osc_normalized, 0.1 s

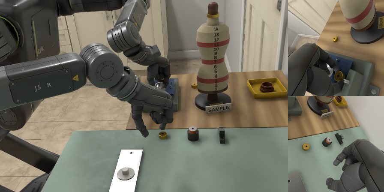R 473 -325 103, 0 0 -100, 82 57 0, 17, tips 15 24 124, 15 70 126, 7 43 74, -10 41 66, -22 39 60. L 466 -45 60, 0 0 -100, -66 -75 0, 11, tips 14 -27 124, 16 -64 126, 7 -44 74, -9 -40 66, -21 -39 59. Base. Camera 559 -919 518, -15 86 -48, 99 11 -10

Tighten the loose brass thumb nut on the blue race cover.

[0.000, 0.000, 0.000, 0.000, 0.000, 0.000, 0.64, 0.000, 0.000, 0.000, 0.000, 0.000, 0.000, 0.000, 0.000, 0.000, 0.000, 0.000, 0.000, 0.000, 0.000, 0.000, 0.000, 0.000, 0.000, 0.004, -0.005, -0.058, 0.79, 0.003, -0.009, -0.001, 0.000, -0.014, 0.001, 0.000, 0.000, 0.000, 0.000, 0.000, 0.000, 0.000, 0.000, 0.000, 0.000, 0.000, 0.000]
